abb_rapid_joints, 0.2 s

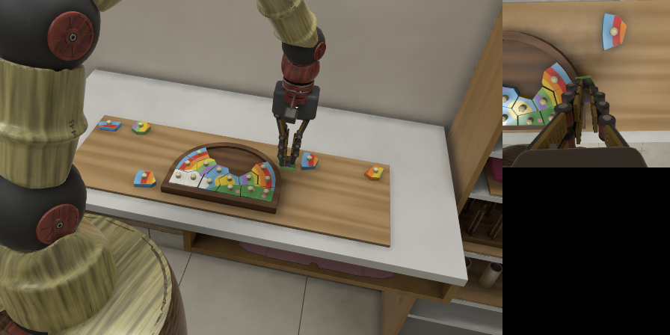R joints 17 18 35 89 0 38 -31, 568 -165 97, 0 0 -100, 24 -97 0, 8. Torso joints 249. Base. Camera -235 -397 792, 69 28 -67, 42 -91 5
MoveAbsJ [17.0,17.8,34.7,89.4,-0.3,37.8,-31.0], vmax, fine, tool0;
g_MoveTo 8.5;
Set_torso [249.1];
Set_base [0.0,0.0,0.0];

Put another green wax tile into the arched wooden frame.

MoveAbsJ [13.8,15.6,35.5,91.9,-0.1,37.2,-43.8], vmax, fine, tool0;
g_MoveTo 0.0;
Set_base [0.0,-0.2,0.0];
